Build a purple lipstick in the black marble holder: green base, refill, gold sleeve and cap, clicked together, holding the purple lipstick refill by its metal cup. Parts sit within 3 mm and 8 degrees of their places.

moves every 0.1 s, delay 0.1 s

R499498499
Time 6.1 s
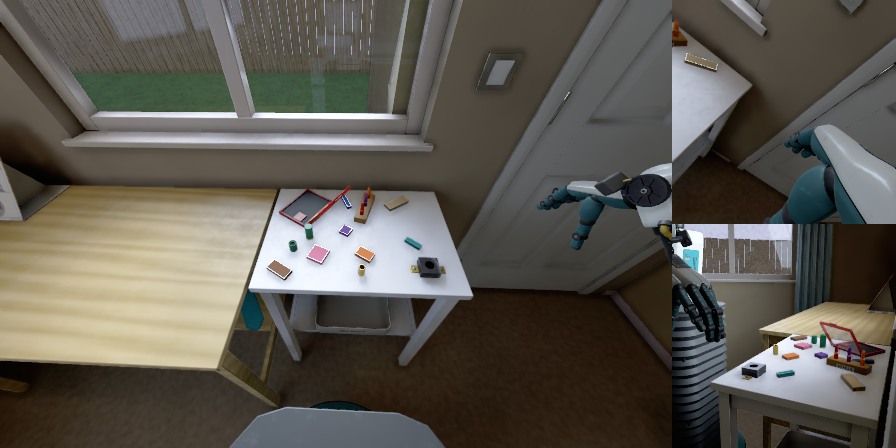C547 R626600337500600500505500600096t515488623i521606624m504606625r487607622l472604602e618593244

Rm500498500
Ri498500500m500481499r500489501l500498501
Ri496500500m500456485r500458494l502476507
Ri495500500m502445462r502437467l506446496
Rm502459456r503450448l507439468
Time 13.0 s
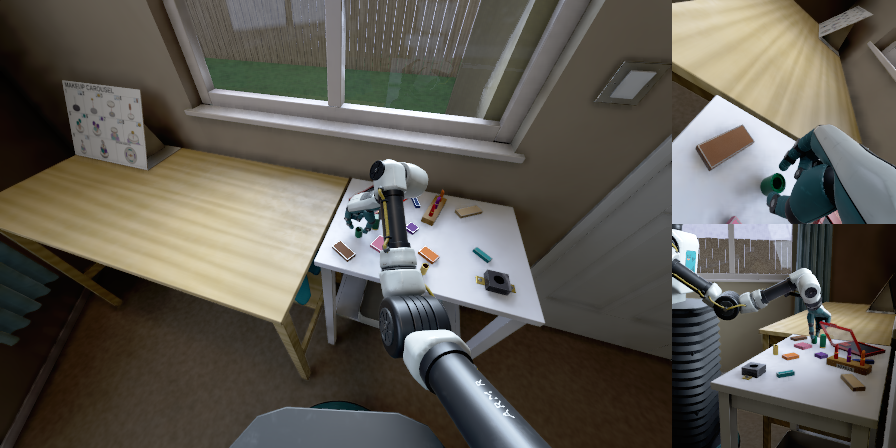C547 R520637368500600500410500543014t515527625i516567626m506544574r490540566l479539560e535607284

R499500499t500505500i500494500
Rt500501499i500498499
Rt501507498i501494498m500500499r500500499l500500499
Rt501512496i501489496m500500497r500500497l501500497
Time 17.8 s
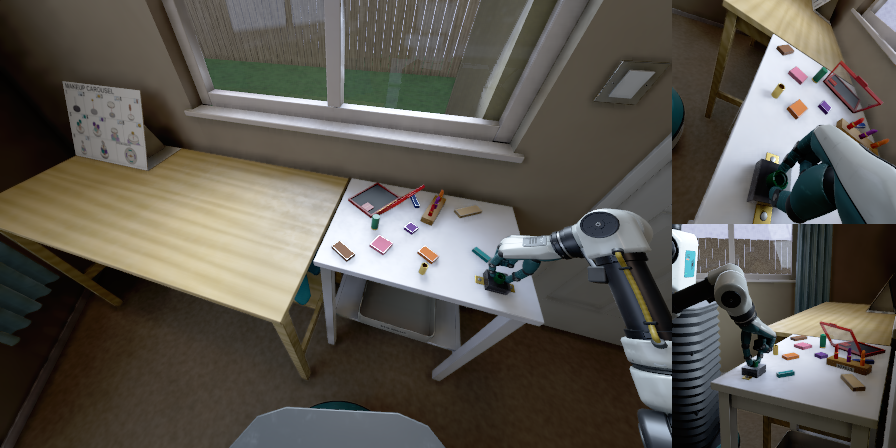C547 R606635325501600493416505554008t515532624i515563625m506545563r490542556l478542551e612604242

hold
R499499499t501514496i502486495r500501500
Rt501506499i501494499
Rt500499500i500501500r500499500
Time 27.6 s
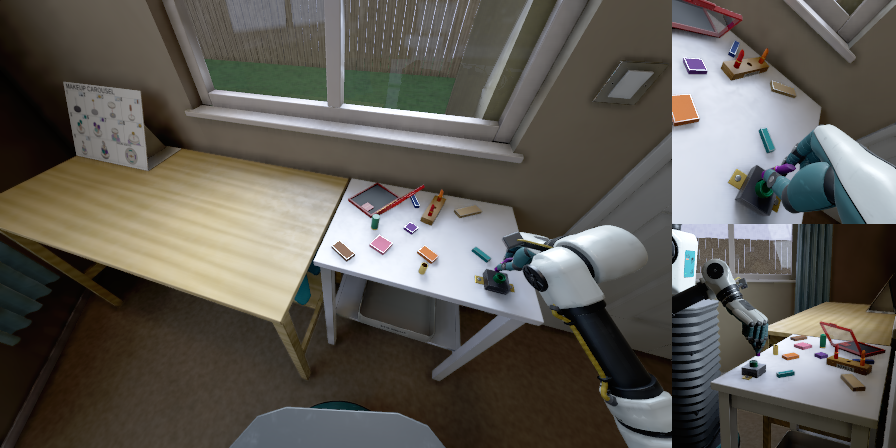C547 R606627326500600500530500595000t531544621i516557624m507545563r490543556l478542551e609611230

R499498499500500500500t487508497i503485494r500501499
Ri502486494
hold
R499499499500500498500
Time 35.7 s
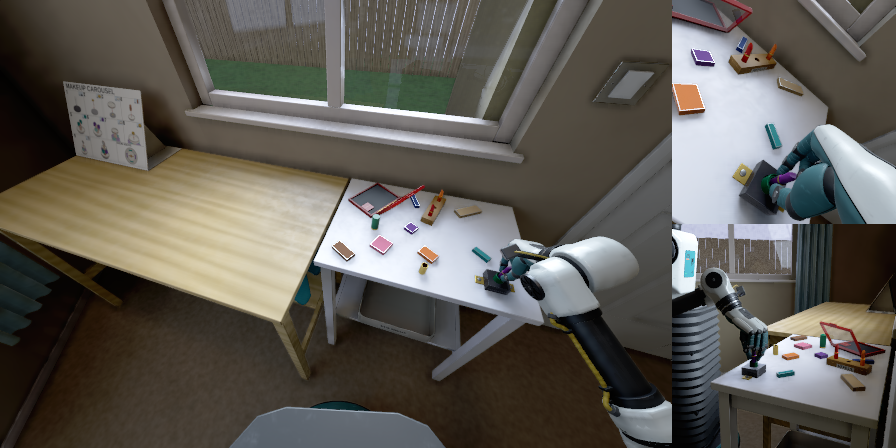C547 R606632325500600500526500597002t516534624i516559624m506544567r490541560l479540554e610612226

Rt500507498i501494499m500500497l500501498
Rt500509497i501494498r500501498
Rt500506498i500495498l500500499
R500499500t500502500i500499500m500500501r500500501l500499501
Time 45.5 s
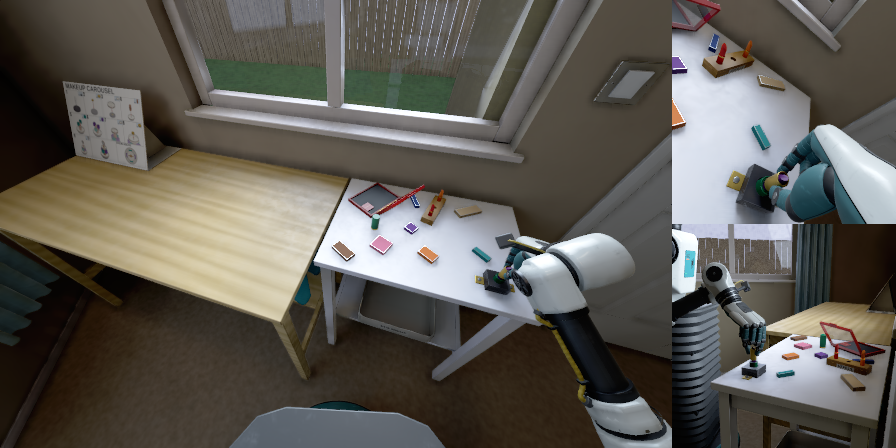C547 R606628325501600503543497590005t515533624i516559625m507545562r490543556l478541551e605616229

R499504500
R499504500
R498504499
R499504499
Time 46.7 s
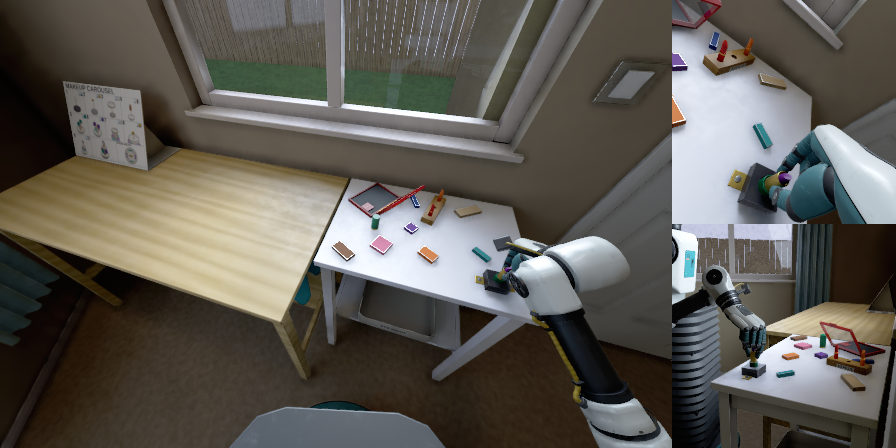C547 R606630325501600503543497590005t515533624i516559625m507545562r490543556l478541551e604617229

R499504498t503528488
R499506497i506472486
R499509497
R499510497t504527489
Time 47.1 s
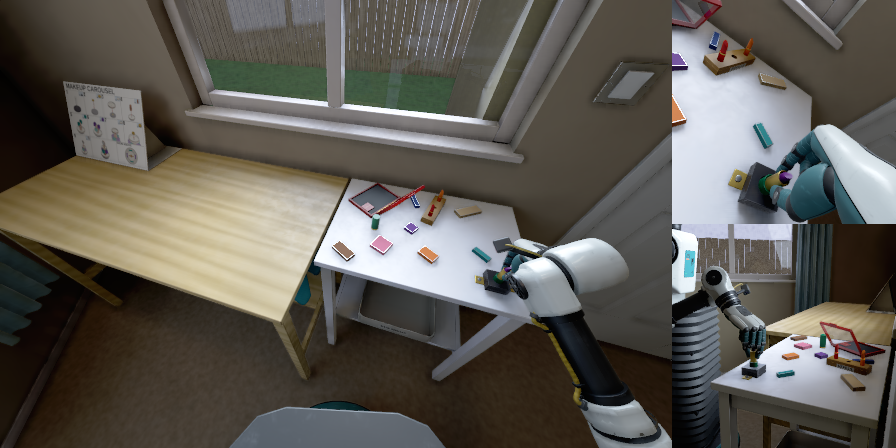C547 R607630325501600504543496590004t515534624i516559625m507545562r490543556l478541551e604617228

R499511497
R499511497
hold
hold
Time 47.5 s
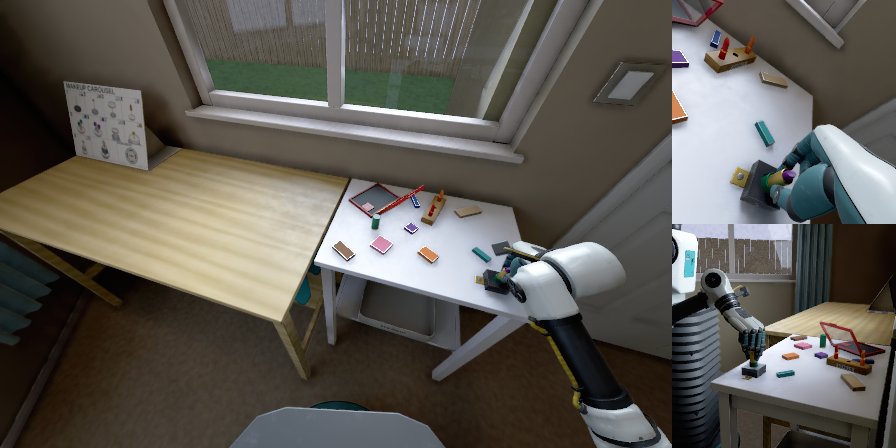C547 R607632325501600504543495590003t515534623i516560625m507545562r490543556l478541551e604618227

Rt504528488i506470486
R499508498t505534483i508464480
R499510498t505535483
R499512498
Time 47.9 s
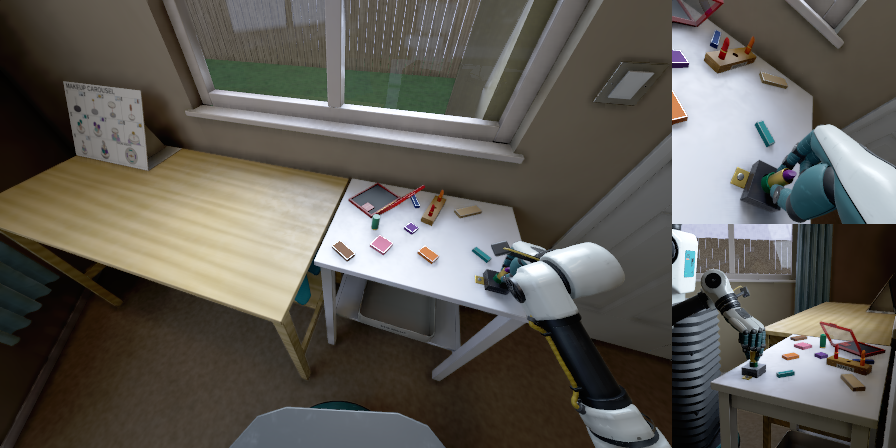C547 R607632325501600505543495590003t515535623i516560625m507545562r490543556l478541551e603618227

R499513498i508463480
hold
hold
R500512498
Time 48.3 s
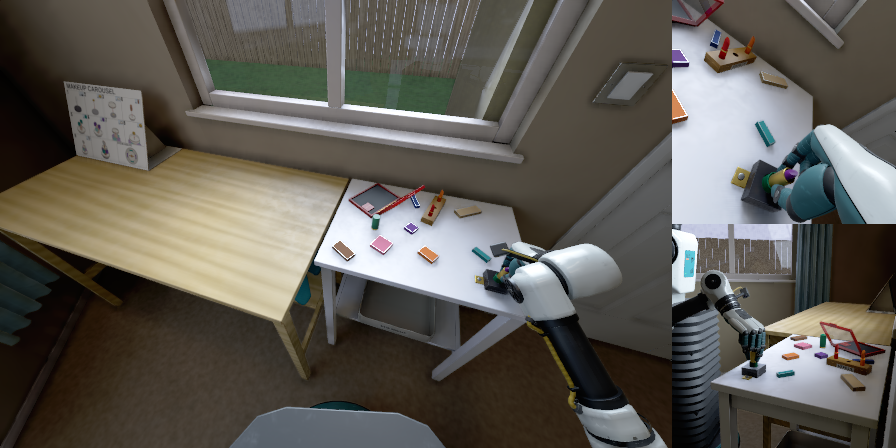C546 R607632325502600505543495590003t514535623i516560625m507545562r490543556l478541551e603619228

hold
R499511498
R499507499
R499503500
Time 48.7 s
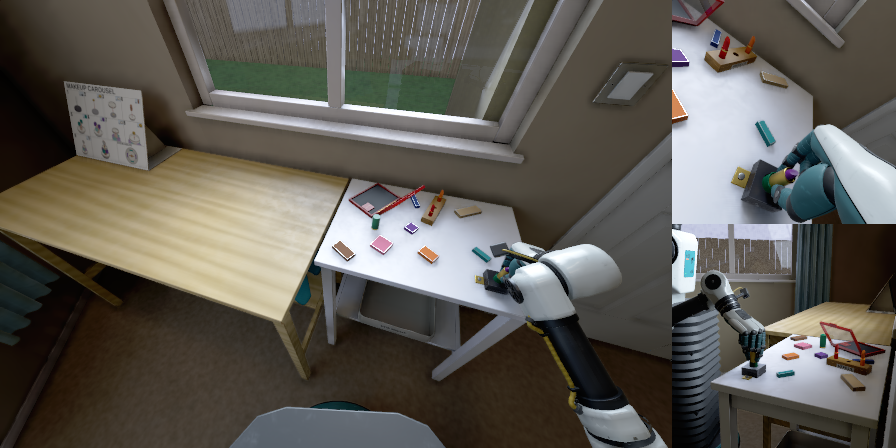C547 R607632325502600505543495590003t514535623i516560625m507545562r490543556l478541551e603619228

R500500500
R499498500t504527488i505471486
R499497500t501510497i501490497
Rt500499500i499501500
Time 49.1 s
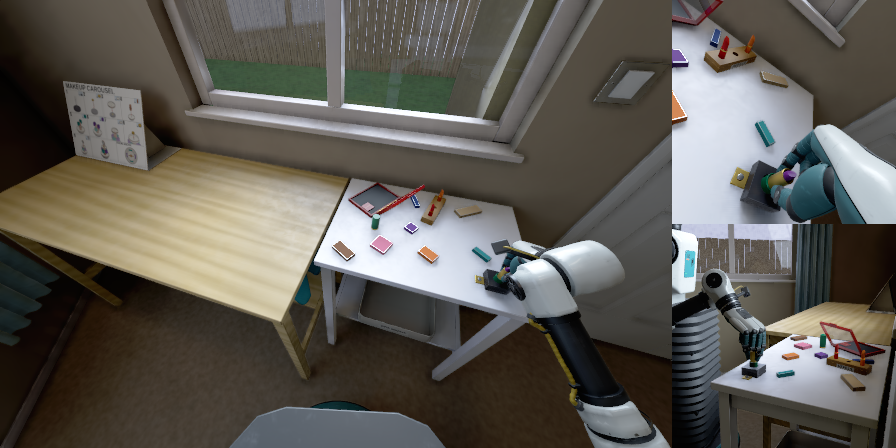C547 R606632325501600503543497590003t513534623i517560625m507545562r490543556l478541551e603618228

Rt501497500i499503500
Rt501496500i500505500
Rt501491500i500510499m500499505r500500503l500499504
Rm500499504r500499504l500499503
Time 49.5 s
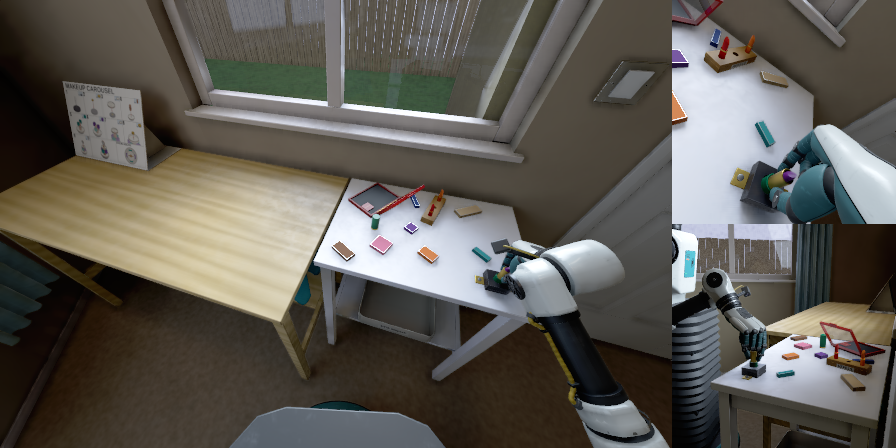C547 R606631325501600503543497590010t514530624i515564626m507545562r490543556l478541551e602618228

Ri500505500m499499508r500498507l501498506
Rm499499507l501500503
Rt501500501m500500506r500501503l500501503
R499497500i500499500m500500502r500500502l500500502
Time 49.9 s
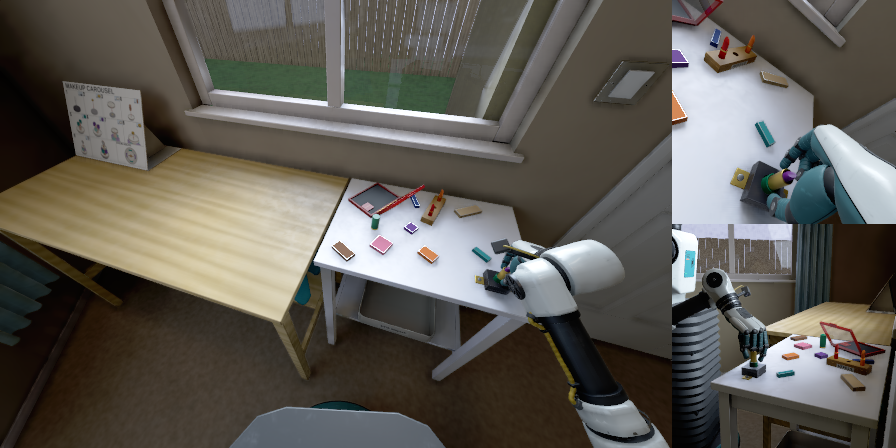C547 R606631325501600503543497590019t514523624i515571625m506543572r490541563l478540557e602618228

R499494500m500500502r500500502
R499488500
R499480499l501500501
R499474499r500499501l501500501
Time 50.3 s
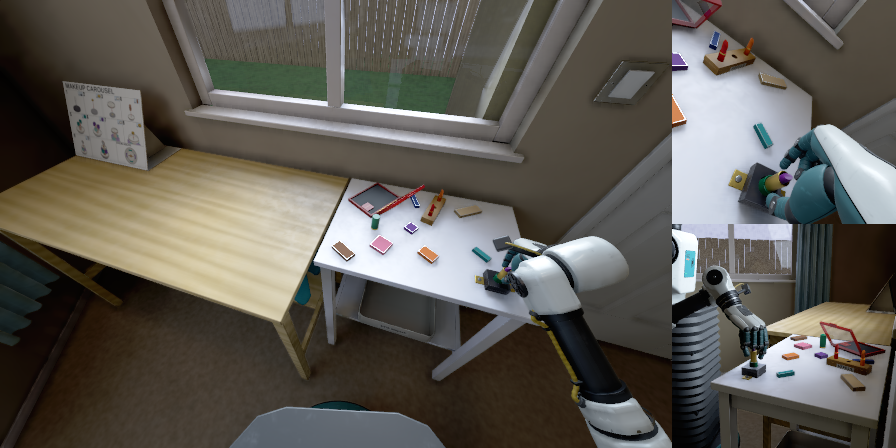C547 R606629325501600503543497590019t515523625i516571625m506543574r490541565l478540558e603618229

R499473499
R499477500l500499501
R498486500
hold
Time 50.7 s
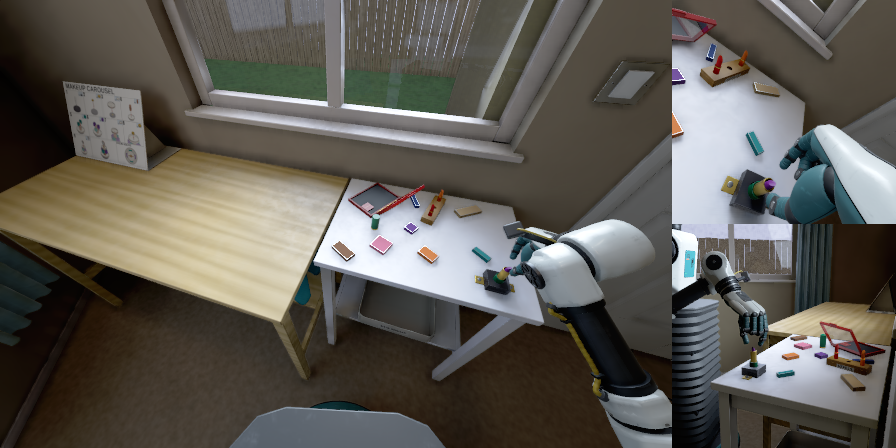C547 R606620325501600503543497590019t515523625i516571625m506543574r490540566l479539560e608613232

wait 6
Rt500499500i499501501
Rt500492501i499510502
Rt500479501i499521501
Rt500470499i500529498
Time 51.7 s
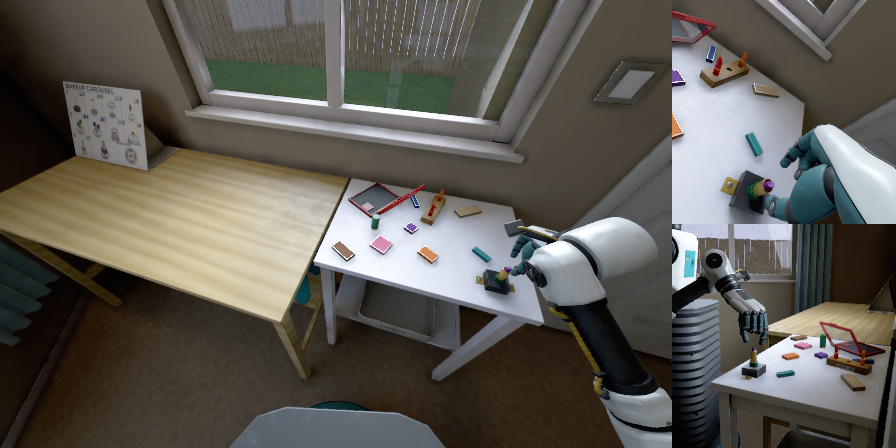C547 R606619325501600503543497590026t515519625i515577627m506543574r490540566l478539560e608612232

Rt500473497i501524496
hold
hold
hold
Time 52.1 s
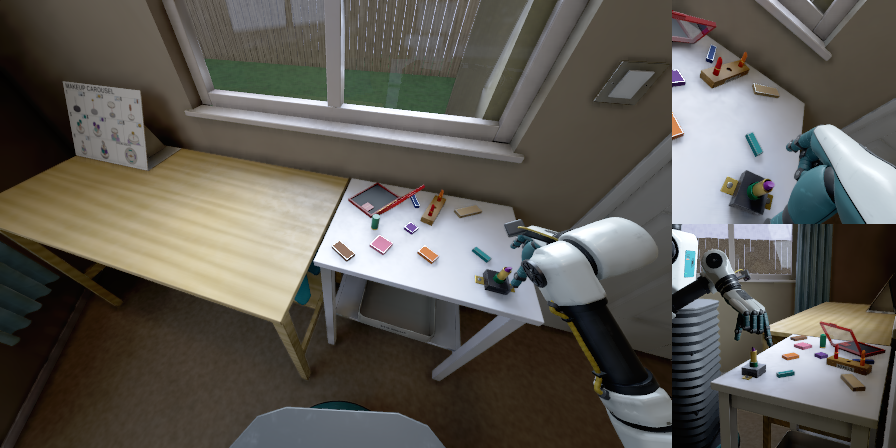C547 R606619325501600503543497590068t515489623i515602625m506543574r490540566l478539560e608612232

hold
R499500500498500500500t500513501i499492500
R499502500497500500500t500516500i499489501
R499504500t500515496i500489499
R499504500499500500500t500512490i500490491
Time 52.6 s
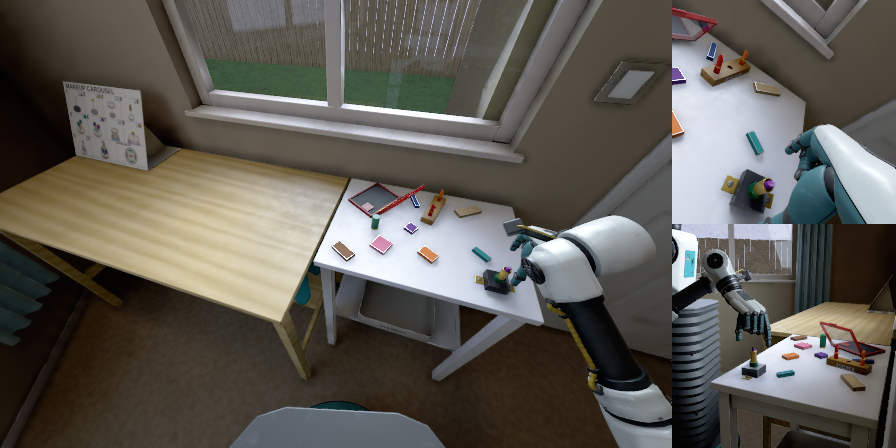C547 R606620325501600501543499590055t515499624i515594626m506543574r490540566l478539560e606614234

R500504499t501512484i501490485
R500503499t501511487i501490484
R500503499t501513492i501491490
R499503499t501510497i501490496
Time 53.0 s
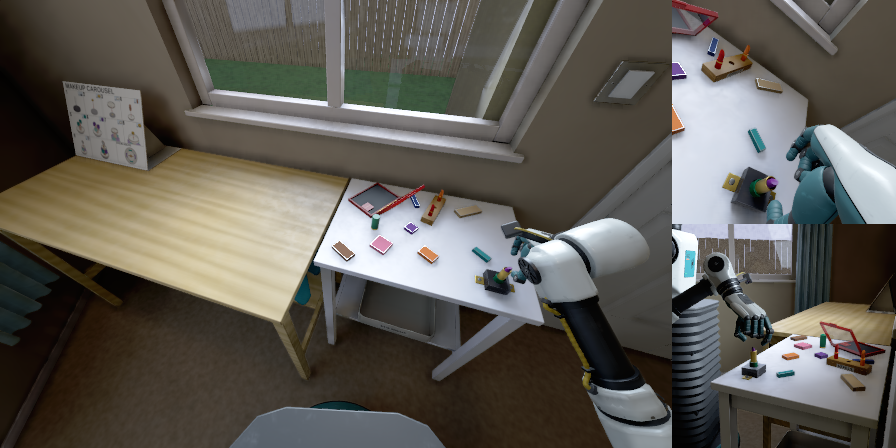C547 R607622325500600500543500590031t516515609i516579611m506543574r490540566l478539560e606614233

R499503499t501512499i501489499
Rt501507500i502488500
R499500500i501490500
R499500500t500502500i500495500
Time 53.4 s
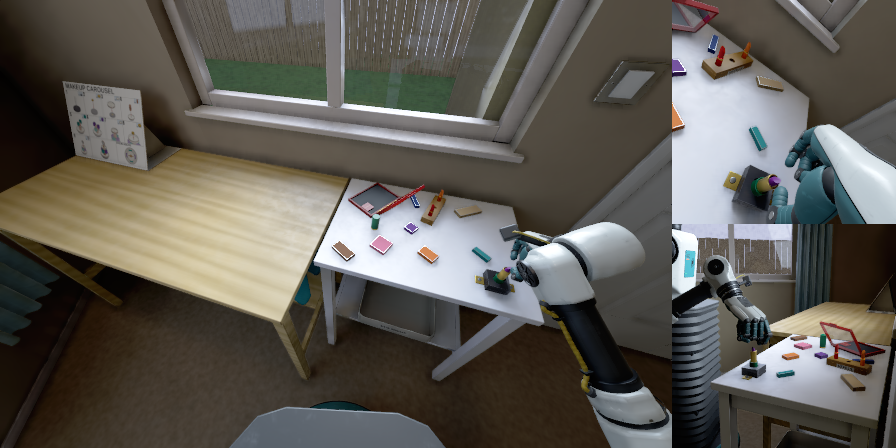C547 R607624325500600500543500590011t517528607i517566608m506543574r490540566l478539560e605615232

R499500499t500505500i500497500
R499499499t500500498i501495498m500501499r500500499l501500499
Rt500499500i500498500m500501500r500501500l501500500
Rt500501499i500498499
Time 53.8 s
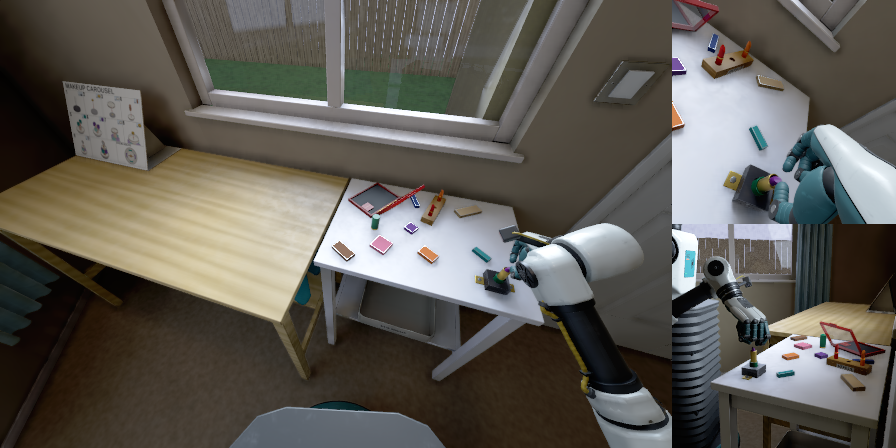C547 R607625325500600500543500590004t517532606i518560607m506543574r490540566l478539560e605615232

Rt501509497i501493497m500500499r500501498l500501498
Rt500503500i500501500m500500501r500499500l500501500
Rt500504499i500497499m500500499r500500499l500500499
R499499500t499498502i499504502m500500501r500500501l500500501
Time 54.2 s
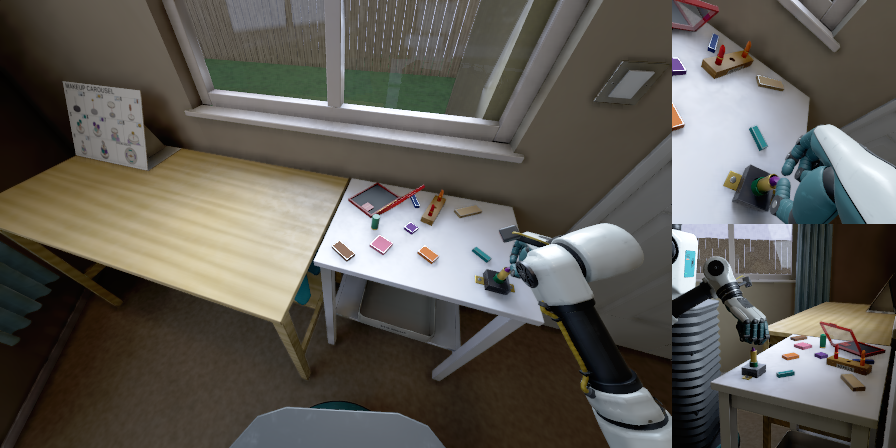C547 R607625325500600500543500590000t518537604i519555606m506544573r490540565l479540558e605615232

R499500500t500498501
R498501499l500500501
R498503499
R499504499
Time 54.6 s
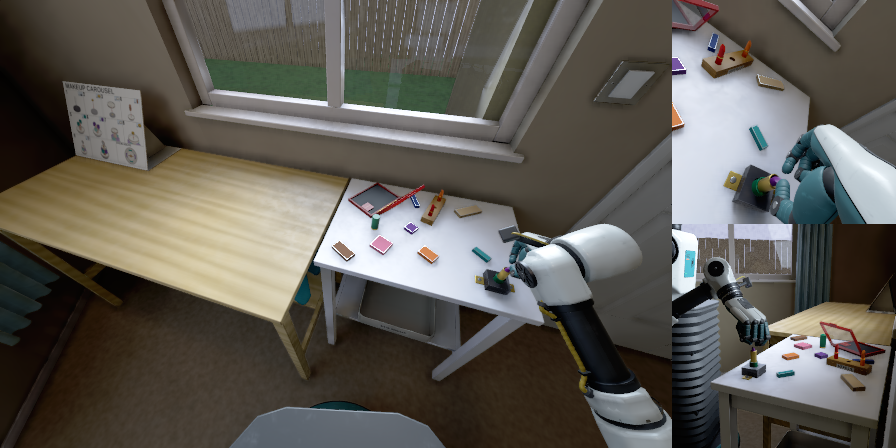C547 R607625325500600500543500590001t518535606i518559607m506544574r490540566l478539559e605615232

R499505500
R499504500
R498504499
R499504499
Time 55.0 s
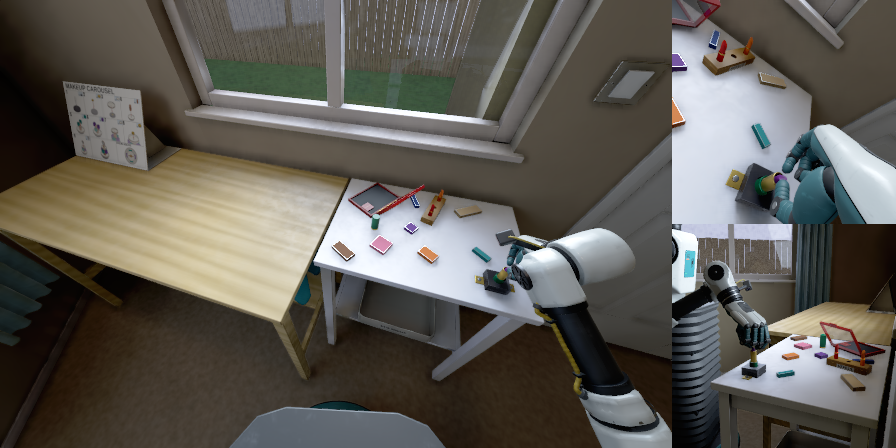C547 R607628325500600500543500590002t518534606i518559608m506544574r490540566l478539560e604617232

R499503499
R499502499
Ri500501501
R499498500
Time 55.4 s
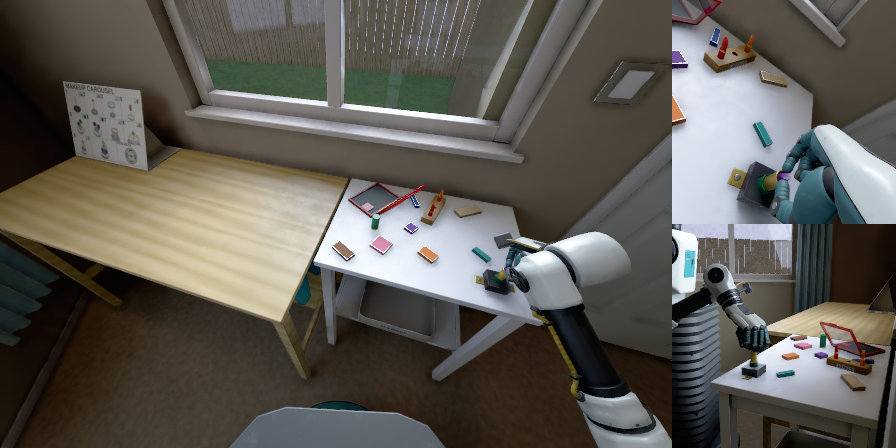C547 R607629325501600500543500590002t518534606i518559607m506544574r490540566l478539560e603617231

Rt500500501
hold
hold
R499499499i499501501
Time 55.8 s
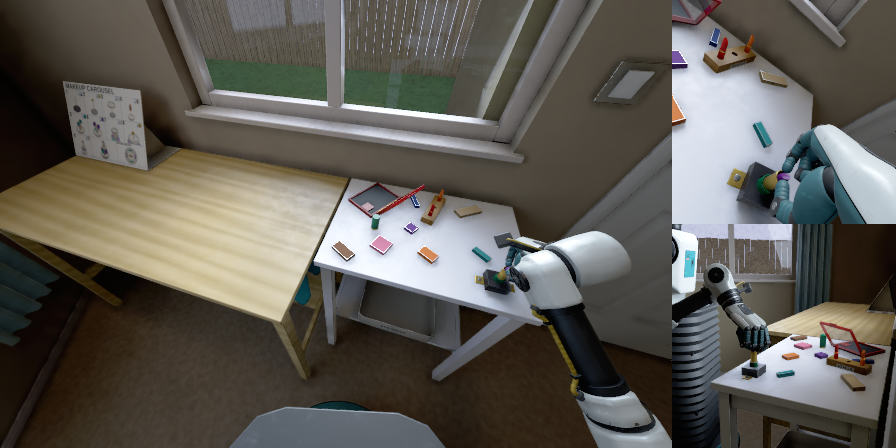C547 R607629325500600500543500590002t518534606i518559608m506544574r490540566l478539560e603617231

hold
hold
hold
R499502499
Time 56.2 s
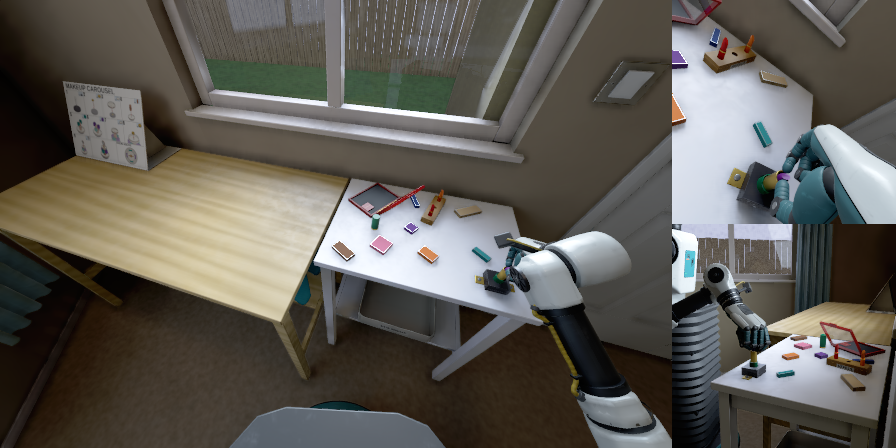C547 R607629325500600500543500590002t518534607i518559608m506544574r490540566l478539560e603617231

R499504499i500502501
R499506499i499502501
R500508498
R500510498
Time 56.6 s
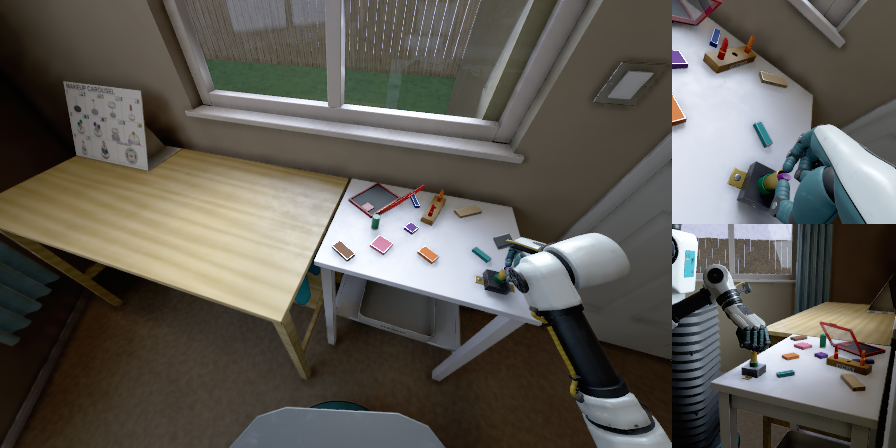C547 R607629325501600501543499590002t517535606i518560607m506544574r490540566l478539560e603618231

R500512498t500499501
R500514498i500500501m500500499r500500499l501500499
R500516498
hold
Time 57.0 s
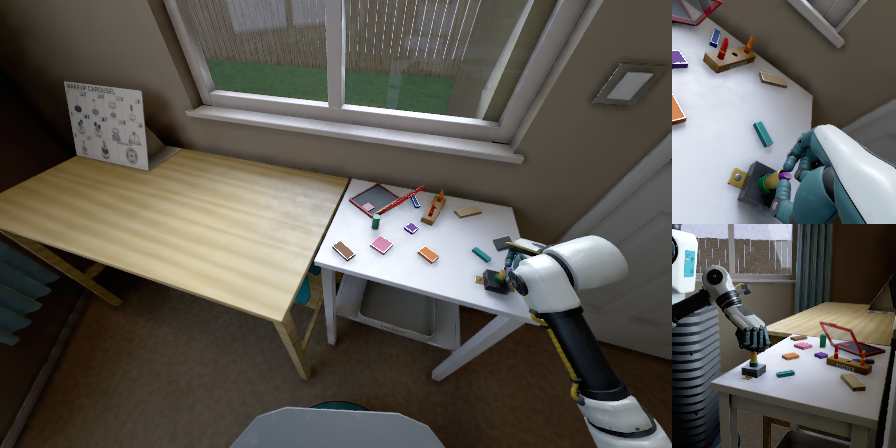C546 R607630325501600502543498590002t517535604i519560605m506544574r490540566l479539559e604618230

Rm500500499r500500499l500500499
R500500501499500500500
hold
R500501501499500500500
